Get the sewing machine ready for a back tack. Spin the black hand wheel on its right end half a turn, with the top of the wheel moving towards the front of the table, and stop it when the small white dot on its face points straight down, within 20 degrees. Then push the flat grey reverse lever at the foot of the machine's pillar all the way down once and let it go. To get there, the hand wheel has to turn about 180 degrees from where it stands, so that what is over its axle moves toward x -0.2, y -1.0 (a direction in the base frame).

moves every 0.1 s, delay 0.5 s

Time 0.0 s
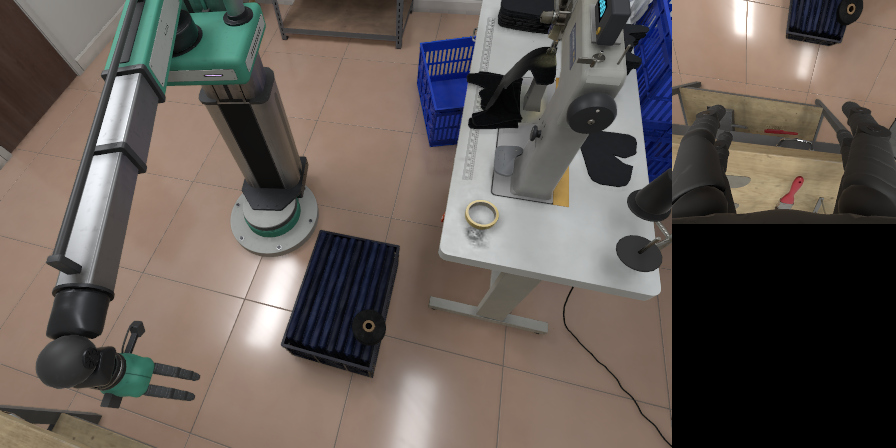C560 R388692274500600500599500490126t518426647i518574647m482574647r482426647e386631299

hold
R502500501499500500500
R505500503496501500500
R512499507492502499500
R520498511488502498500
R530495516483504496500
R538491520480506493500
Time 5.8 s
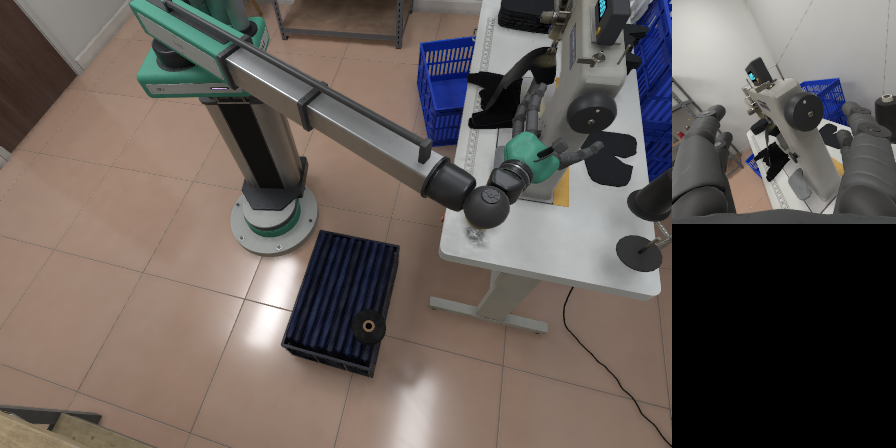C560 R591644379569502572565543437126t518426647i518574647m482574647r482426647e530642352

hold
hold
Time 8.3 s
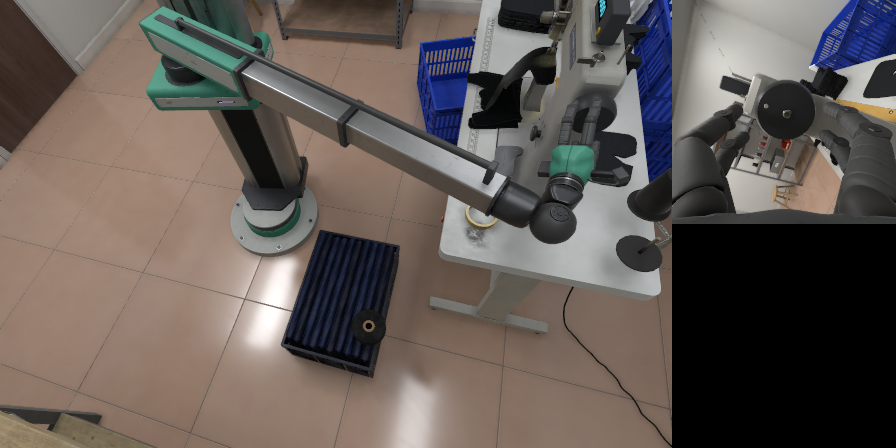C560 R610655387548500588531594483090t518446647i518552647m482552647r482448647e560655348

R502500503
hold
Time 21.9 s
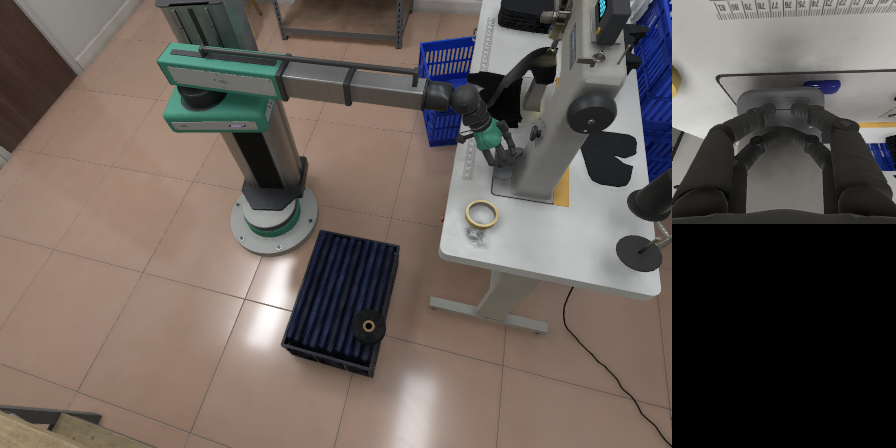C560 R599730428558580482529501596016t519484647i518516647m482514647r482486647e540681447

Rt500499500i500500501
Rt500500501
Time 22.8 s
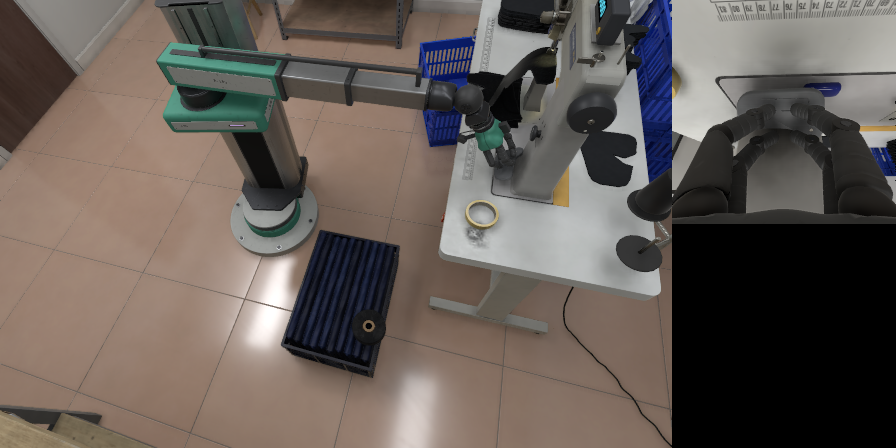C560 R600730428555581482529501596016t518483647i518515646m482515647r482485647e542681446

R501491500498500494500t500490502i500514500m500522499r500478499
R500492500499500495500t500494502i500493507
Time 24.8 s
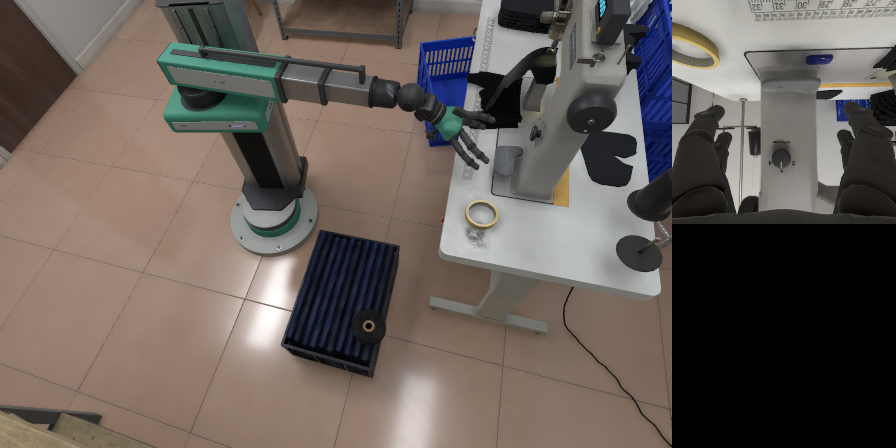C560 R580712430582551474530501595126t518425646i518575646m482574647r482426646e506681454

hold
hold
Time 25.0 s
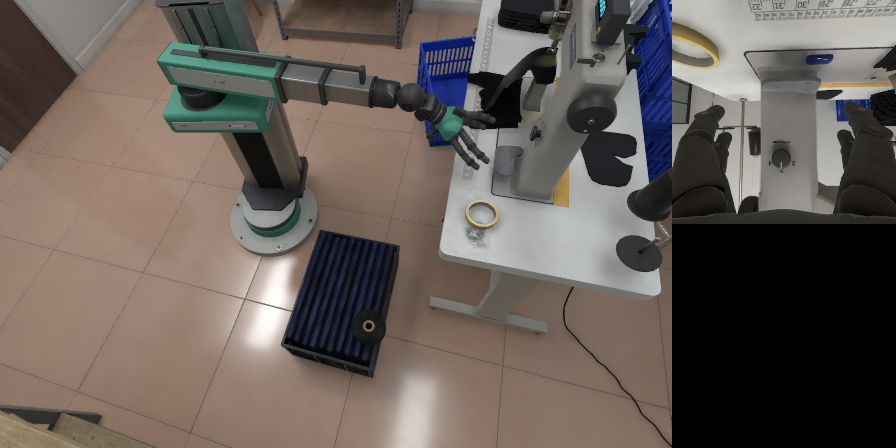C560 R580712430582551474530501595126t518425646i518575646m482574647r482426646e506681454

hold
hold
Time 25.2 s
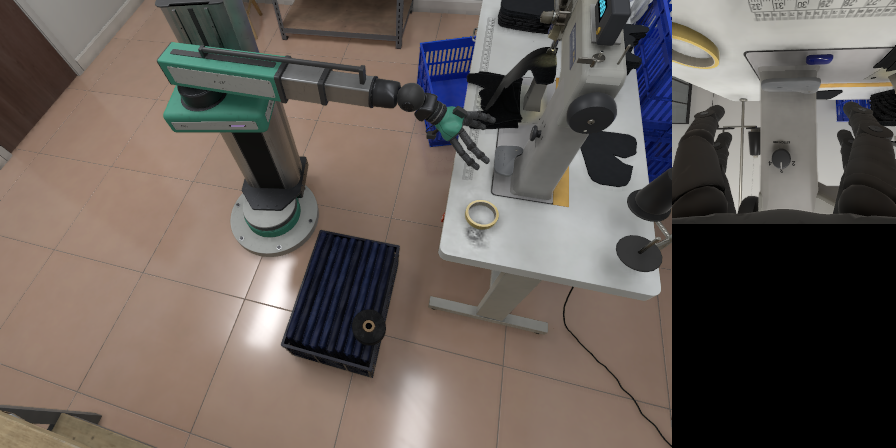C560 R580712430582551474530501595126t518425646i518575646m482574647r482426646e506681454

hold
hold
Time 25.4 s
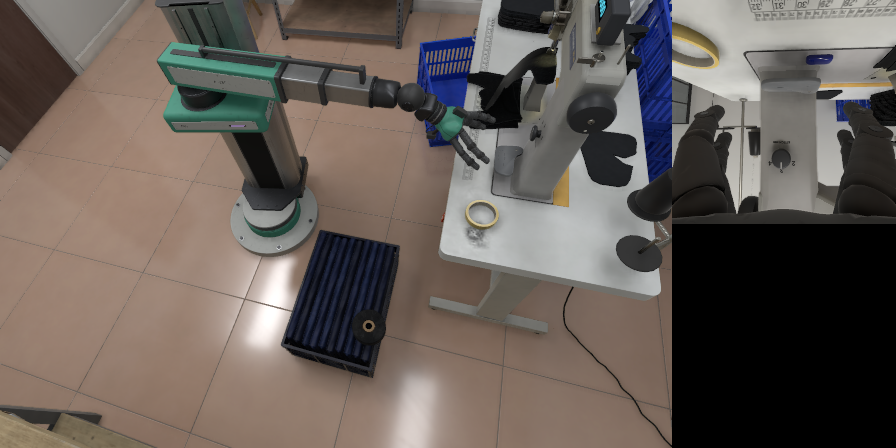C560 R580712430582551474530501595126t518425646i518575646m482574647r482426646e506681454

done
